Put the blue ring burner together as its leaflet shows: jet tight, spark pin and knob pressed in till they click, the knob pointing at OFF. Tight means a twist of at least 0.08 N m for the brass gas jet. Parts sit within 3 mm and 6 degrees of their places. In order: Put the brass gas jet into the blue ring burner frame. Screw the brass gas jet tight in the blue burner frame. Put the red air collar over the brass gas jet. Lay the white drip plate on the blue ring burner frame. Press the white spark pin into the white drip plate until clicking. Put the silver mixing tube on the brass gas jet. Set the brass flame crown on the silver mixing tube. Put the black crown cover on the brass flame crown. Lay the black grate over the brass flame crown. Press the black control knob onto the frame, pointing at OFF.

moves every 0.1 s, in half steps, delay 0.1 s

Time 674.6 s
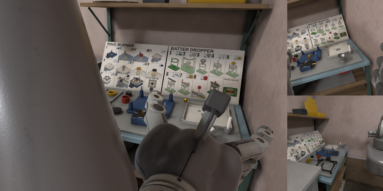C523 R526544322540507591587529459152t500408676i530590678m500590678r470590678e456468314

hold
Ri500503499r500503499
Ri500513494r500513494
Ri500520490r500520490
Ri500527483r500527483
Ri500521485r500521485
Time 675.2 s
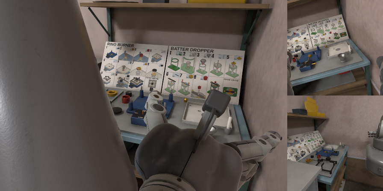C523 R526544322540507591587529459152t500407676i530611668m500590678r470611668e456468314

Ri500513490r500513490
Ri500507494r500507494
hold
Rt500496498m500498500
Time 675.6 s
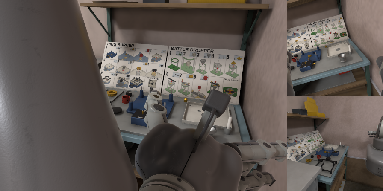C523 R526544322540507591587529459152t500407676i530623658m500590678r470623658e456468314

Rt500493495m500499499
Rt500500499i500502498m500485505r500502498
Rt500523509m500485505
Rt500523509m500484504
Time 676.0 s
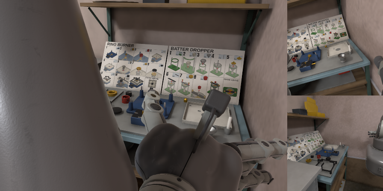C523 R526544322540507591587529460139t500414678i530622660m500576682r470622660e456468314

Rt500523508m500484503
Rt500517505m500484503
Rt500513503m500484502
Rt500509501m500484501
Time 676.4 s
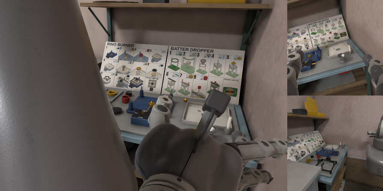C523 R526544322540507591587529460104t500432684i530622660m500559685r470622660e456468314

Rt500506500m500487500
Rt500506500m500490500
Rt500508500m500492499
Rt500509500m500494499
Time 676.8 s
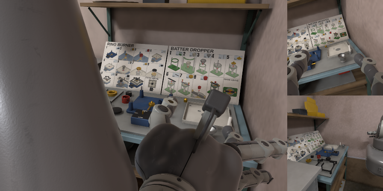C523 R526544322540507591587529460081t500440684i530622660m500545685r470622660e456468314

Rt500510499m500495498
R499500502t500509498m500496498
R498500506t500509498m500496498
R498500512498496499500t500510498m500495498
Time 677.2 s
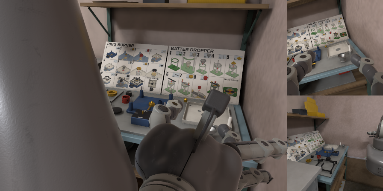C523 R525544323540507591587529460063t500452683i530622660m500538683r470622660e456468314

R501502519498494501500t500510497m500495498
R500502527496492501500t500510497m500495498
R498502535496490501500t500509497m500495498
R495502544494488500500t500509496m500495498
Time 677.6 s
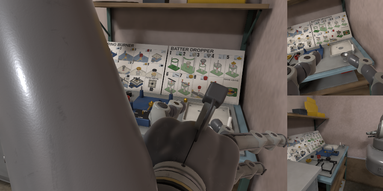C523 R525545329535510593589528464046t500463680i530622660m500532680r470622660e457467317

R493504550493488502500t500508496m500496498
R493506557491486502500
R490506562491482502500
R486506569489480501500
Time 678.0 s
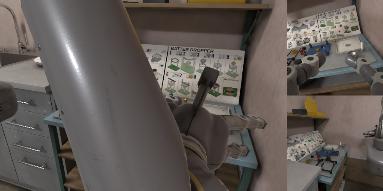C523 R523546343522517596593527474034t500471676i530622660m500528678r470622660e459464324

R484506575489478501500
R481506578487476500500
R476510580485474500500
R471510583485474500500e496478543
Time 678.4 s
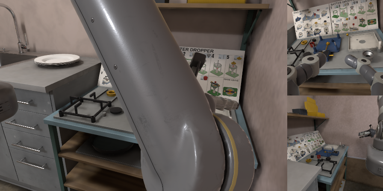C523 R518548358507525597596526487034t500471676i530622660m500528678r470622660e460460334

R466508586486472498500
R460510584484470497500
R458510585482470497500
R451512586483468495500
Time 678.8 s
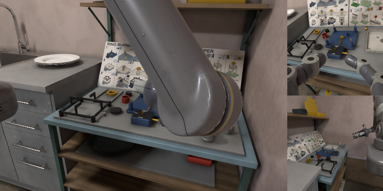C523 R510551377486536592597524505034t500471676i530622660m500528678r470622660e458455345

R447512584483466493500
R442512581481464492500
R439512578481464492500
R438512573482464490500
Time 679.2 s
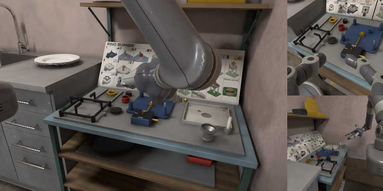C523 R497554395466549580594520528034t500471676i530622660m500528678r470622660e454449358

R435512570483462488500
R432514565481462486500
R432512561484462485500
R433512555484460485500
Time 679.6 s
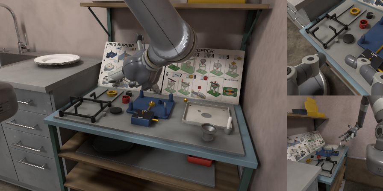C523 R479558411449564558582516554034t500471676i530622660m500528678r470622660e446444369

R435512549484460483500
R436510547487460481500
R434508545487460479500
R435510541488460478500
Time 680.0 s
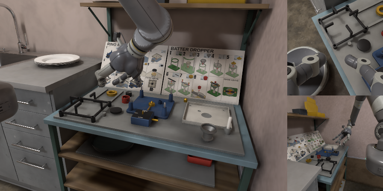C523 R465561421446577534564512576034t500471676i530622660m500528678r470622660e436439378

R440508538490460476500
R442506535492462477500
R444506533494462477500e445480523
R446504534496460478500
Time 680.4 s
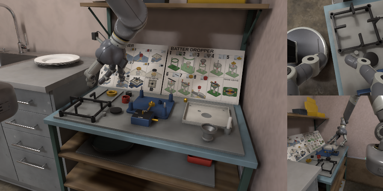C523 R452563428453587514541507591034t500471676i530622660m500528678r470622660e424434383

R448502533497460476500
R452500529499462477500
R452500529501464477500
R453500530503464478500e448486501
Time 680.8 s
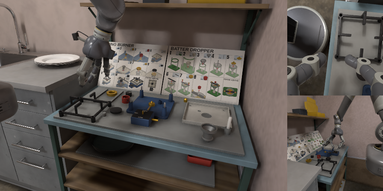C523 R443563434465594503517503599034t500471676i530622660m500528678r470622660e414430384

R453498530504464478500
R453496530506464479500
R456494528506466479500
R455494530508468481500
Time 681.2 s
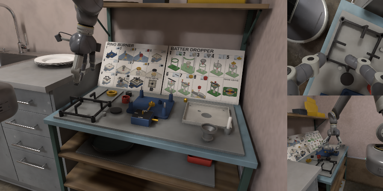C523 R433562440481598499490499599034t500471676i530622660m500528678r470622660e404427382

R456494528509468484500
R456492527509470484500
R457490525509472484500
R457492525510472486500
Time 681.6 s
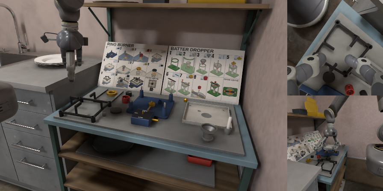C523 R423561447494600504464495593034t500471676i530622660m500528678r470622660e397426378

R458492523510474488500
R462490522510476488500
R463490520509478490500
R464492516509480492500
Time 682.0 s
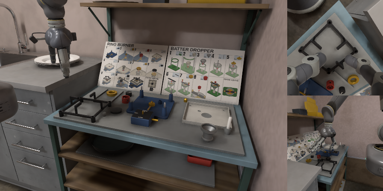C523 R415559452501600509448492585034t500471676i530622660m500528678r470622660e393424375

R466492515509480492500
R469492514508482494500
R471494512507484496500
R474494509506486495500
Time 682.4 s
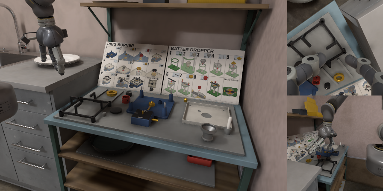C523 R408557455504599516436490577034t500471676i530622660m500528678r470622660e390424372

R479494506506490495500
R483496507505492497500
R486498504502492499500
R491498503502494499500
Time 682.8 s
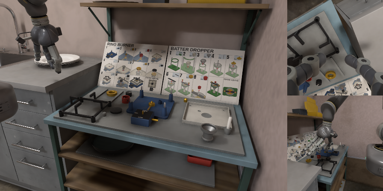C523 R404556457506598519430490571034t500471676i530622660m500528678r470622660e389424370

R493498502
hold
hold
hold
B500500498
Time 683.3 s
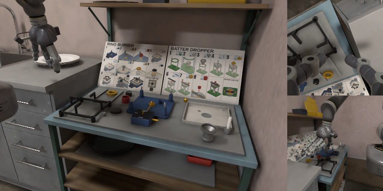C523 R404556457506598520430490571034t500471676i530622660m500528678r470622660e389423369

B500500490
B500500479
R502500499 B500500469
B500500459
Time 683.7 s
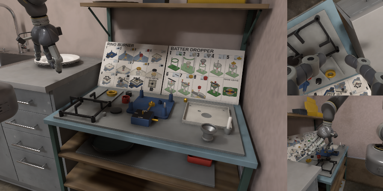C523 R408556456507598520433490574034t500471676i530622660m500528678r470622660e390423369

B500500450
R502500501 B500500442
B500500435
B500500430
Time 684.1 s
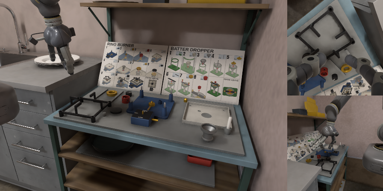C523 R426556450510598518446490583034t500471676i530622660m500528678r470622660e395423367

B500500426
R501500498 B500500423
B500500422
B500500422
